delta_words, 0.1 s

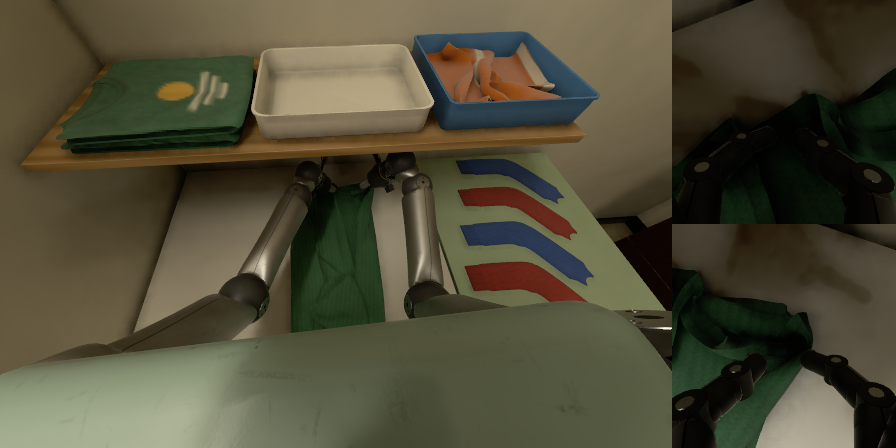R 123 637 553, -19 87 45, 89 -5 46, 26, tips 0 -23 145, 23 102 130, 0 21 147, -23 102 130. L -46 687 576, 13 85 51, 93 7 -37, 11, tips 0 15 145, 23 -102 129, 0 -14 147, -23 -102 130. Base. Head -6 59. Camera 1457, 0 86 52, 100 0 0

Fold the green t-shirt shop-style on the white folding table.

R left 3 down 2 away 3 ccw 7 open 1t500500500i500500500m500500500r500501499 L down 1 tipaway 0 open 2t500502501i500500500m500500500r500499499 B500500500
